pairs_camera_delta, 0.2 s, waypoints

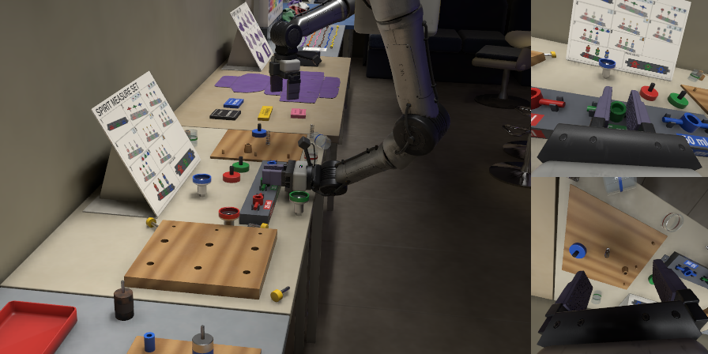R 58 -261 2099, -2 93 36, 45 33 -83, 94. L 5 -7 1794, -99 -6 11, 12 -37 92, 25. Base. Camera 701, 2 -93 -36

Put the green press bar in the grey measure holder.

R: position x=+0 y=+0 z=+0 | L: position x=+0 y=+0 z=+0 rotation rx=+0.0 ry=-0.5 rz=-0.2 grip=+10 | base forward=+0 left=+0 turn_left=+0.0
